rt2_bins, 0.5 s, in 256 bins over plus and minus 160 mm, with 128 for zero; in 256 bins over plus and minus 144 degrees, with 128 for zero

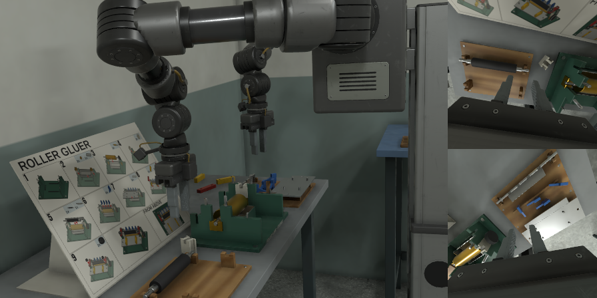R 381 -354 167, 0 0 -100, -47 -88 0, 29. L 447 166 145, 0 0 -100, -15 -99 0, 39. Base. Camera -8 1212 527, 30 -93 -21, -95 -29 -7

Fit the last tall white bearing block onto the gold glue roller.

0 133 94 123 128 128 128 187 141 75 89 128 128 110 165 128 128 128
